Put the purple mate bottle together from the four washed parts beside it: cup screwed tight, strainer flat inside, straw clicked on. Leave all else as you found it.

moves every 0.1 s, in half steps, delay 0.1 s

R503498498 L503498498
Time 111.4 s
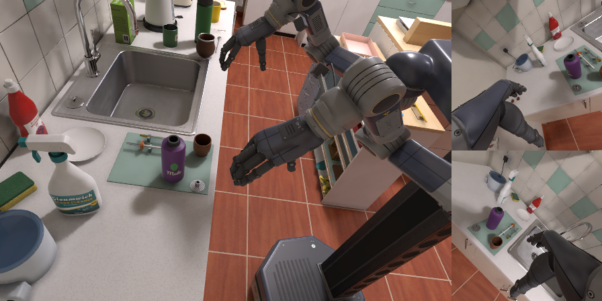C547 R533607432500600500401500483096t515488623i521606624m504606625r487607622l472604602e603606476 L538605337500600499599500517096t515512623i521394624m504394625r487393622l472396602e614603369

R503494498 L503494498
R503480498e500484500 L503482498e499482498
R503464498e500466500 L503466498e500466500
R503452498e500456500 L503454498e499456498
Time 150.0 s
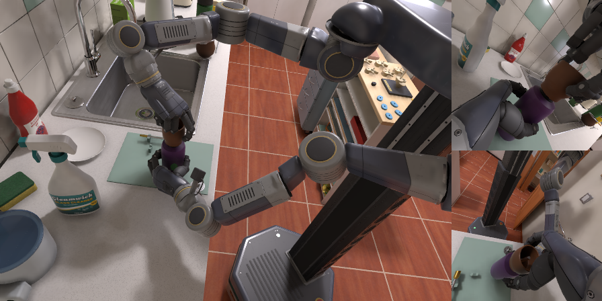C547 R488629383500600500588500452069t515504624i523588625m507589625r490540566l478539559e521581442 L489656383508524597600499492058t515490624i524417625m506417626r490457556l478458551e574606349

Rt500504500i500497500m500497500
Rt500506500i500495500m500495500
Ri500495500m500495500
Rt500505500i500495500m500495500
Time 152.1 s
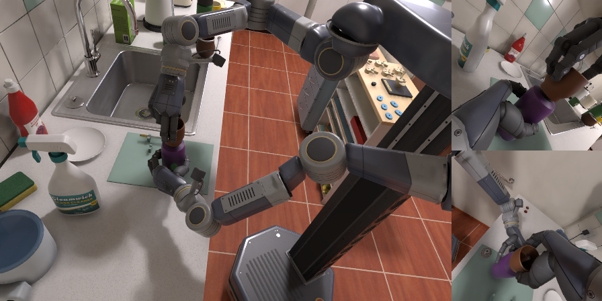C547 R489629383501600500469501405051t516515624i524581625m506581625r490541557l479540552e543574469 L489656383508524597600499492058t515489624i524417625m506417626r490457556l478458551e573606349

R500504500501574502500r499501499l500501499
R500504500500570500500
R503504501500566500500e491478489
R503506501500570500500e478534493
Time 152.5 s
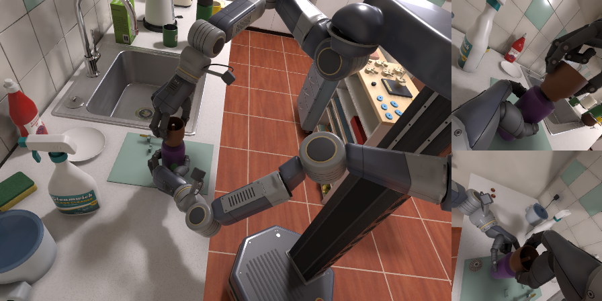C547 R489629383501600501429501430051t516514624i524581625m506580625r490542556l478541551e545562468 L489656383508524597600499492058t515489624i524417625m506417626r490457556l478458551e573606349

R501506502501582502500e461564481
R501504502501592502500
R500504500501596502500
R500504500503598501500e427500419
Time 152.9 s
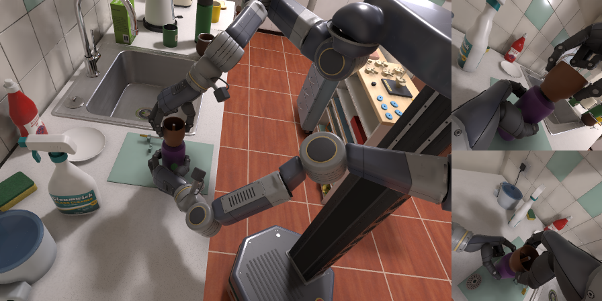C547 R489630383501600499402501482051t516514624i524580625m506580625r490542556l478542551e537570464 L489656383508524597600499492058t515489624i524417625m506417626r490457556l478458551e573606348

R500504500502600499500e431492411
R501504502503598501500e440496410
R501504502503586501500e454490417
R503504501503568501500e470470431
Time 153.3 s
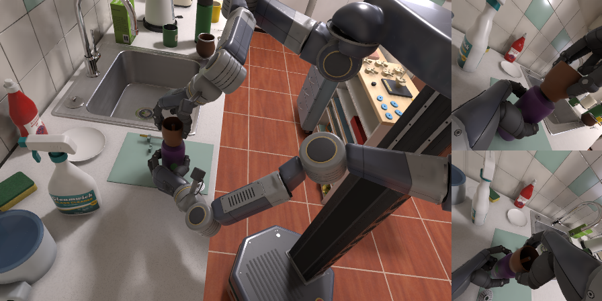C547 R488630383501600499415501553051t515514624i524580625m506580625r490542556l478542551e523569446 L489656383508524597600499492058t515489624i524417625m506417626r490457556l478458551e573606348

R504504502503540501500
hold
hold
R501504502t501523496i499490498m500490498
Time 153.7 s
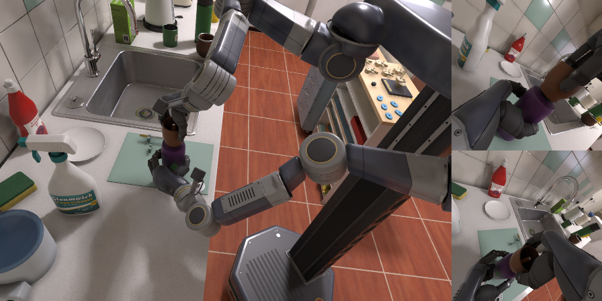C547 R489630383500600499436501577051t515514624i524579625m506580625r490542556l478542551e520565438 L489656383508524597600499492058t515489624i524417625m506417626r490457556l478458551e573606349

Rt500507500i500497500m500497500
Rt500499500i500501500m500501500
Rt500499500i500503500m500502500
Rt501498500i500504500m500504500
